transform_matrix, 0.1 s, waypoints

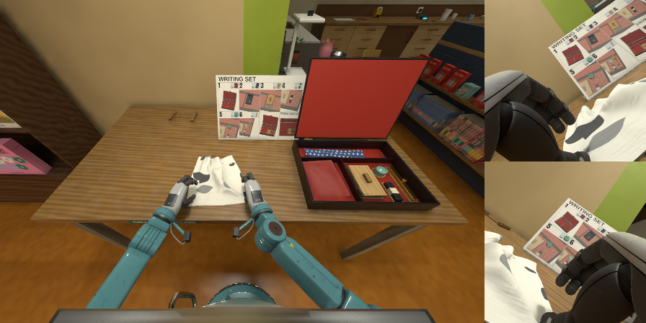R 482 -11 829, 63 22 -74, 75 5 66, 34, tips 15 23 124, 21 71 125, 4 72 125. L 470 186 830, 64 -22 -74, -75 5 -66, 35, tips 15 -22 124, 21 -72 126, 4 -72 125. Base. Head 0 49. Camera 145 0 1363, 66 0 -75, 0 -100 0
right matrix: -0.184 0.751 0.634 0.482 0.974 0.051 0.223 -0.011 0.135 0.658 -0.741 0.829; gripper: 0.034; thumb: 0.015 0.023 0.124; index: 0.021 0.071 0.125; middle: 0.004 0.072 0.125
left matrix: -0.184 -0.749 0.636 0.470 -0.974 0.054 -0.218 0.186 0.129 -0.660 -0.740 0.830; gripper: 0.035; thumb: 0.015 -0.022 0.124; index: 0.021 -0.072 0.126; middle: 0.004 -0.072 0.125
base: 0.000 0.000 0.000
head: 0.001 0.849

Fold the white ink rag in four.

right matrix: -0.153 0.756 0.637 0.452 0.980 0.032 0.197 -0.026 0.129 0.654 -0.745 0.826; gripper: 0.043; thumb: 0.013 0.014 0.125
left matrix: -0.181 -0.750 0.637 0.450 -0.975 0.052 -0.216 0.178 0.129 -0.660 -0.740 0.828; gripper: 0.040; thumb: 0.015 -0.018 0.124; index: 0.021 -0.072 0.125
base: 0.000 0.001 0.000
head: -0.004 0.848
